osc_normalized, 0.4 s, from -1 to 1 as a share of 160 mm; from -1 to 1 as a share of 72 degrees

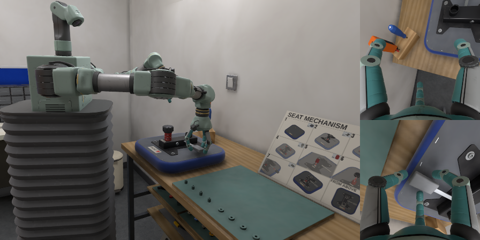R 594 -84 89, -2 1 -100, -44 90 2, 58, tips 0 -37 147, 32 18 146, -32 18 146. L 535 306 266, 50 -31 -81, -50 -86 1, 142, tips 0 82 147, 71 -41 147, -71 -41 147. Base. Camera 338 -1137 479, 15 96 -24, 99 -15 3

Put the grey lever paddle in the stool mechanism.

[-0.006, 0.000, 0.176, 0.003, -0.006, 0.003, 0.04, 0.000, -0.051, 0.000, 0.047, 0.023, 0.000, -0.047, 0.030, 0.000, 0.000, 0.000, 0.000, 0.000, 0.000, 0.000, -1.00, 0.000, 0.000, 0.000, 0.000, 0.000, 0.000, 0.000, 0.000, 0.000, 0.000, 0.000, 0.000]
